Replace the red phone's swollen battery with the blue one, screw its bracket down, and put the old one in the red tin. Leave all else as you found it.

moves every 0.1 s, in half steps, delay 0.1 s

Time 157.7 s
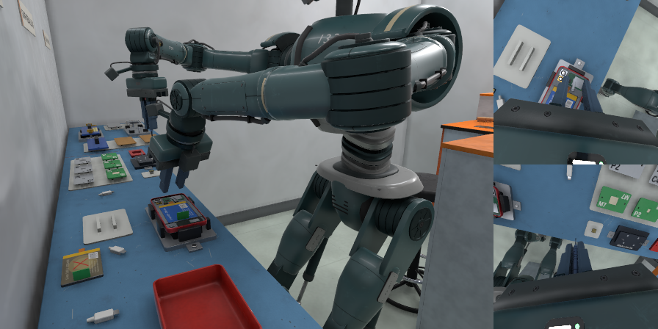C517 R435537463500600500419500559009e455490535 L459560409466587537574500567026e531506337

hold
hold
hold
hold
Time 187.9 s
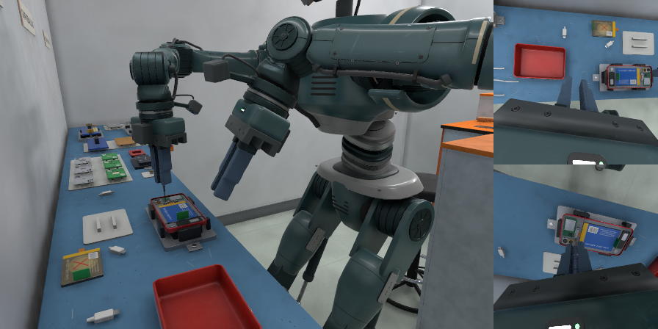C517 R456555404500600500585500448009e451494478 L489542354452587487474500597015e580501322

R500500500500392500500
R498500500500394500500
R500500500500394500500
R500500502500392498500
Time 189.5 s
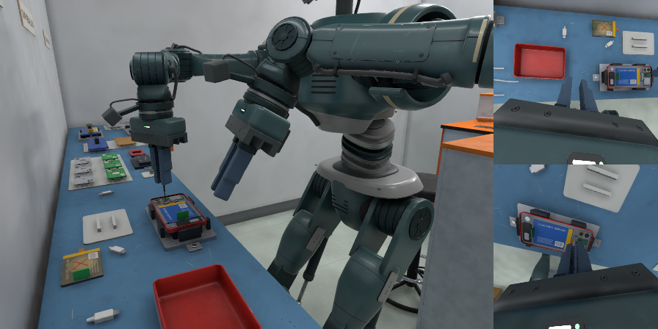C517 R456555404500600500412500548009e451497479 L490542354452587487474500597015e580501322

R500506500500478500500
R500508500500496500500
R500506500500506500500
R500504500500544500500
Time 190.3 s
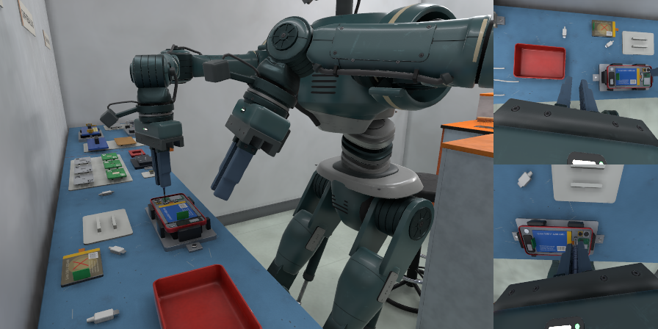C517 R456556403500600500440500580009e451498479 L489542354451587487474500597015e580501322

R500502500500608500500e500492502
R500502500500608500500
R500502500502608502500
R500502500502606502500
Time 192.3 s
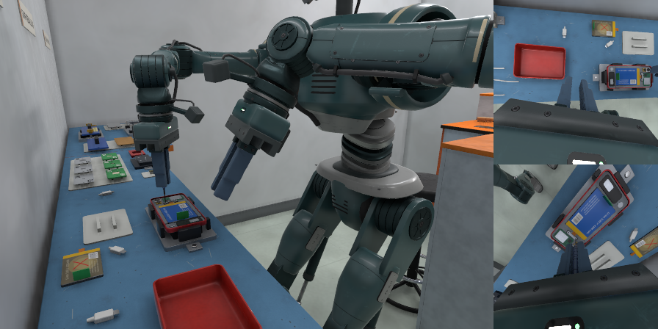C517 R456556403500600500479500402009e451495479 L490542354452587487474500597015e580501322

R500502500500606500500
R500502500500606500500
R500502500502600500500e502490496
R500498500502564500500
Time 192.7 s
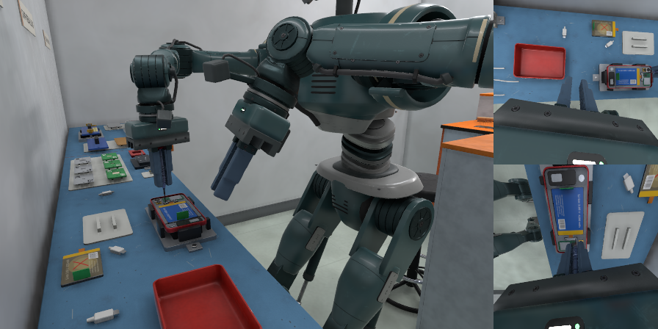C517 R456556404500600499416500446009e451494479 L490542354452587487474500597015e580501322

R500492500
hold
R500494500
hold
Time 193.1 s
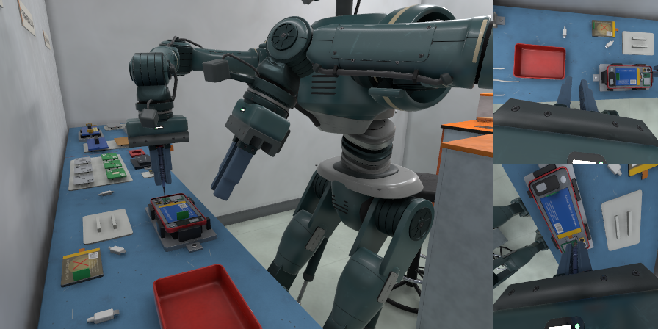C517 R456555404500600500407500463009e452492478 L489542354451587487474500596015e580501322

hold
hold
R500500498500456500500
R500500498498412500500
R500500500498394500500
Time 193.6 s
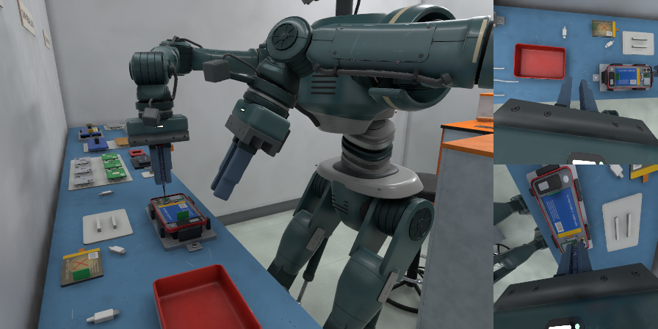C517 R456555403500600500413500451009e452492478 L489542354452587487474500597015e580501322

R500500502500394500500
R500500500500394500500
R500500500500394500500
R500500500500392500500
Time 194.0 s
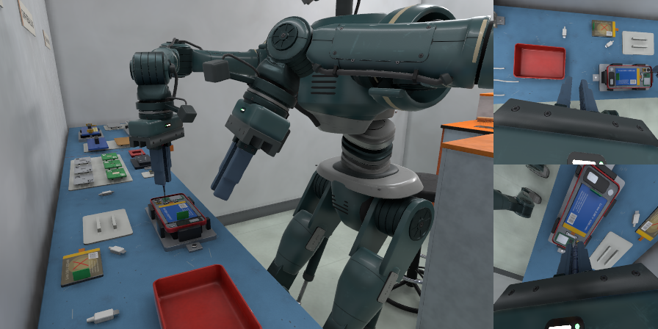C517 R456555403500600500473500404009e451494478 L489542354452587487474500597015e580501322

R500500500500392498500
R500500500500392498500
R500500500498394500500
R500500500498394500500
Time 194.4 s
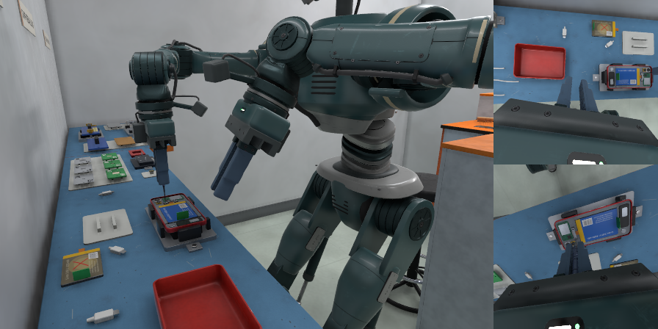C517 R456555403500600500550500414009e451495478 L489542354452587487474500597015e580501322

R500500500500392500500
R500500500500392500500
R500500500500394498500
R500500500500394498500
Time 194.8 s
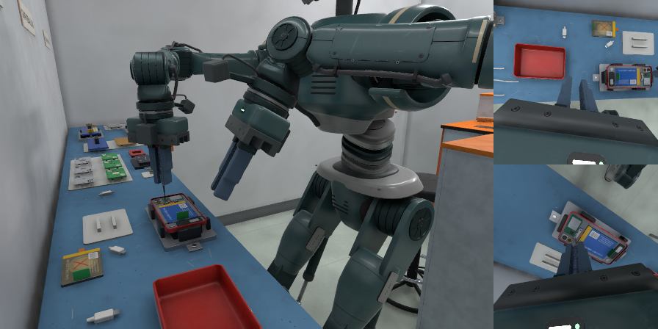C517 R456555403500600500597500476009e451496479 L489542354452587487474500597015e580501322

R500500500500392500500
R500500500498392500500
R500500500500392498500
R500500500500394498500
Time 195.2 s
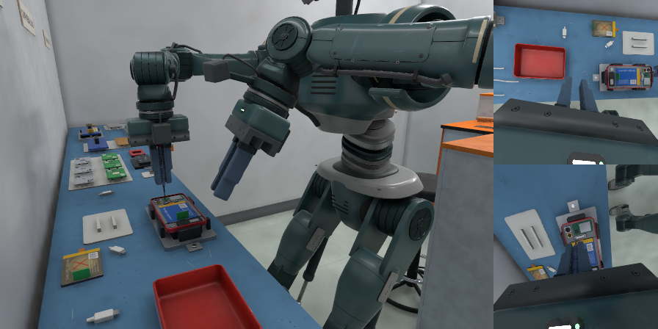C517 R456555403500600500585500552009e451497479 L489542354452587487474500597015e580501322

R500500500500394500500
R500500500498392500500
R500500500500392500500e500496502
R500500500500394500500
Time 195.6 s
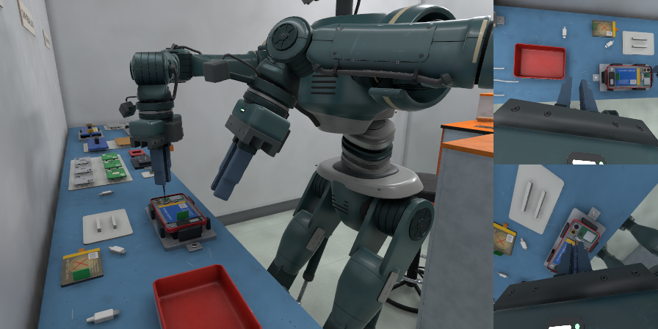C517 R456555403500600500522500598009e451497479 L489542354452587487474500597015e580501322

R500498500500394498500
R500500500500392498500
R498500500500392500500
R500500500500394500500
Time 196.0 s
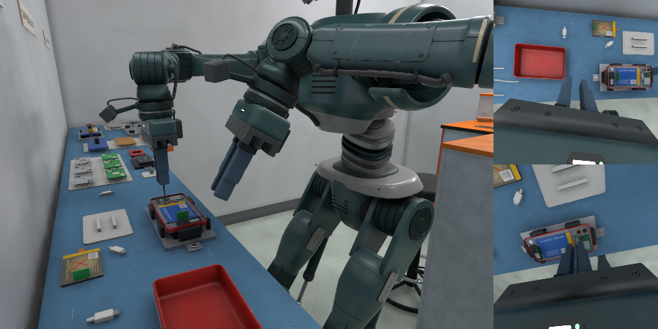C517 R456555403500600500446500584009e451497479 L489542354452587487474500597015e580501322

R500500500500400500500
R500504500500436500500
R500506500
R500508500
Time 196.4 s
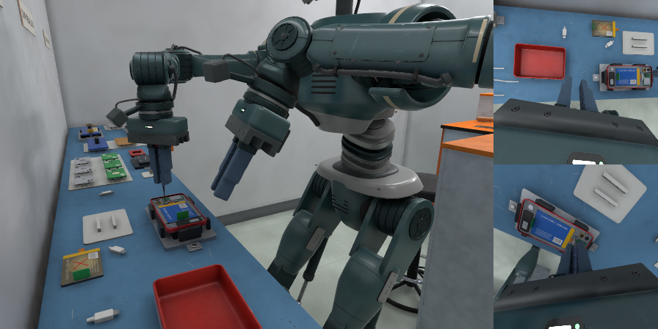C517 R456555403500600500405500532009e451498479 L489542354452587487474500597015e580501322

R500508500500508500500
R500504500500544500500
R500502500500584500500
R500502500500604500500
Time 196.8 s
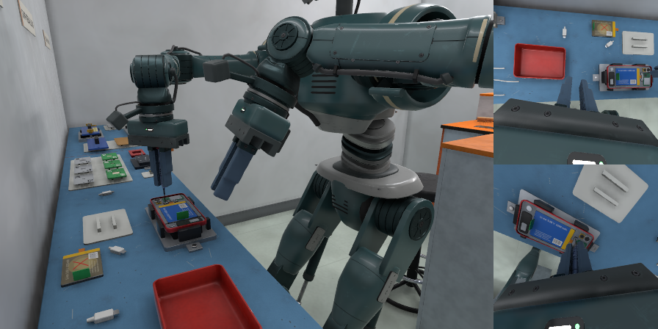C517 R456556403500600500410500544009e451498478 L490542354451587487474500597015e580501322

R500502500500606500500
R500502500500606500500
R500502500500608500500e500494502
R500502500500608500500
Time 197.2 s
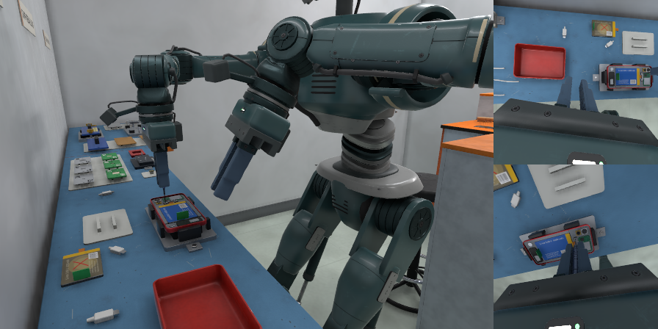C517 R456556404500600500467500594009e451498479 L490542354452587487474500597015e580501322

R500502500500608502500
R500502500500606502500
R500502500500606500500
R500502500500608500500
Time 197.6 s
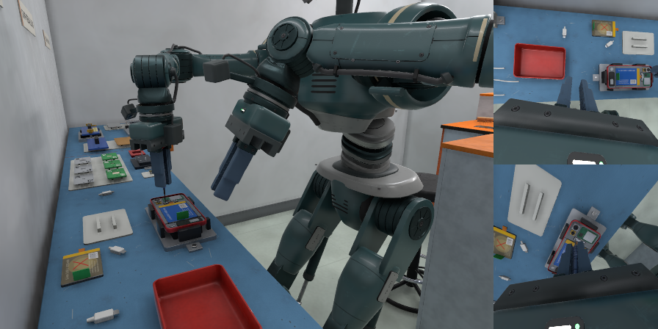C517 R456556404500600500544500590009e451497479 L490542354452587487474500597015e580500322

R500502500500608500500
R500502500502606500500
R500502500502606500500
R500502500500608502500
